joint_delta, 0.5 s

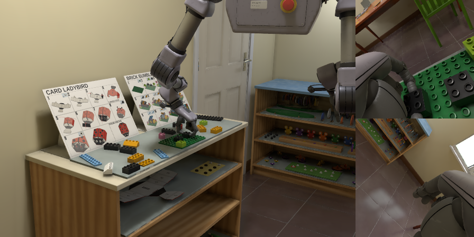R joints -19 6 125 158 68 -166, 376 -259 971, 3 -32 -95, 96 -24 11, 96, tips 15 -12 123, 26 105 124, 5 106 125, -16 106 122, -40 102 103. L joints -4 30 78 69 -85 -107, 297 388 825, -1 -1 -100, 7 100 -1, 15, tips 15 -26 109, 23 -66 110, 5 -45 63, -12 -42 56, -28 -40 51. Torso joints 635. Base. Camera -1349 -169 1361, 91 33 -25, 35 -94 1

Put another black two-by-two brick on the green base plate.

R500503501502501501500t500500500 L509486471488507480485t503479491i498520489m500500500r500500500l500501501 B500500500
